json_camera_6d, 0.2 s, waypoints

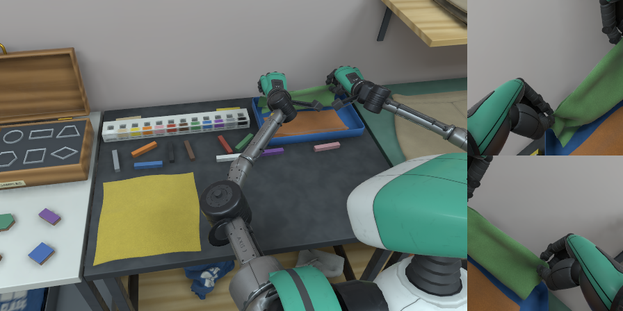R 321 -221 1204, -11 14 98, -29 -95 10, 0, tips 21 46 121, 24 58 125, 5 43 123, -13 47 121, -28 49 109. L 126 -198 1179, -11 15 98, -3 99 -15, 0, tips 17 -35 123, 21 -48 125, 3 -44 124, -12 -47 122, -27 -49 109. Base. Camera 1593, 1 -70 -72
{"right": {"position": [0.321, -0.221, 1.204], "rotation": [-0.951, 0.273, -0.148, -0.289, -0.952, 0.102], "gripper": 0.000, "thumb": [0.021, 0.046, 0.121], "index": [0.024, 0.058, 0.125], "middle": [0.005, 0.043, 0.123], "ring": [-0.013, 0.047, 0.121], "little": [-0.028, 0.049, 0.109]}, "left": {"position": [0.126, -0.198, 1.179], "rotation": [0.994, 0.041, 0.102, -0.025, 0.988, -0.151], "gripper": 0.000, "thumb": [0.017, -0.035, 0.123], "index": [0.021, -0.048, 0.125], "middle": [0.003, -0.044, 0.124], "ring": [-0.012, -0.047, 0.122], "little": [-0.027, -0.049, 0.109]}, "base": [0.000, 0.000, 0.000]}

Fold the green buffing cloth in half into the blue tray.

{"right": {"position": [0.323, -0.212, 1.203], "rotation": [-0.951, 0.271, -0.149, -0.288, -0.952, 0.104], "gripper": 0.000, "thumb": [0.020, 0.070, 0.107], "index": [0.020, 0.040, 0.117], "middle": [0.005, 0.037, 0.119], "ring": [-0.013, 0.048, 0.121], "little": [-0.028, 0.050, 0.109]}, "left": {"position": [0.126, -0.190, 1.179], "rotation": [0.994, 0.041, 0.102, -0.026, 0.988, -0.152], "gripper": 0.000, "thumb": [0.019, -0.067, 0.107], "index": [0.019, -0.027, 0.114], "middle": [0.005, -0.037, 0.119], "ring": [-0.012, -0.047, 0.122], "little": [-0.027, -0.049, 0.109]}, "base": [0.000, 0.000, 0.000]}
